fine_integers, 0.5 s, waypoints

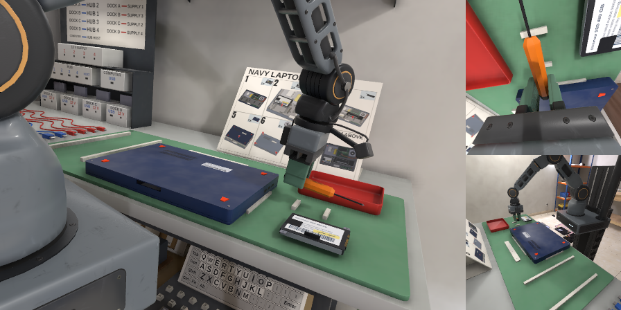R 533 -78 67, -2 11 -99, -98 -18 0, 18. Base. Camera -5 -317 257, 77 57 -27, 62 -78 12
53346,-7779,6706,-23568,19627,1278,1829,0,0,0

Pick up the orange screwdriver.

52598,-3858,9580,-21355,17443,5670,1697,-1,0,1
